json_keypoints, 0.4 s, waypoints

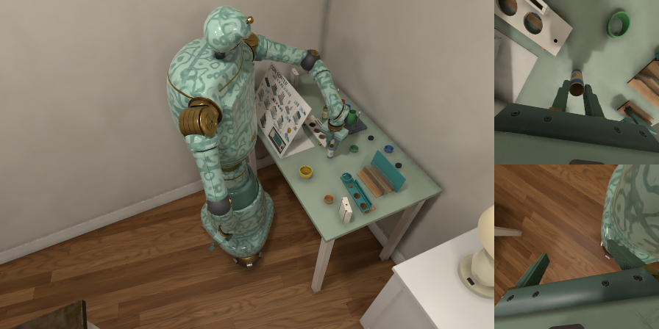R 22 -298 509, -41 -5 -91, 20 97 -14, 110. L 476 147 850, 0 0 -100, 89 -45 0, 27. Base. Camera 497 -907 1956, -26 59 -77, 95 31 -8
{"right": {"points": [71.1, -291.7, 618.5, 9.6, -361.2, 518.4, 35.3, -235.2, 499.5]}, "left": {"points": [475.9, 147.4, 970.3, 496.9, 136.6, 850.4, 455.2, 157.4, 850.3]}, "base": [0.0, 0.0, 0.000]}

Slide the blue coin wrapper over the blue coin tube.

{"right": {"points": [71.1, -291.7, 618.6, 9.6, -361.1, 518.5, 35.3, -235.1, 499.6]}, "left": {"points": [493.9, 278.9, 1050.1, 515.7, 268.8, 930.3, 474.0, 287.6, 929.9]}, "base": [0.1, 0.2, 0.000]}
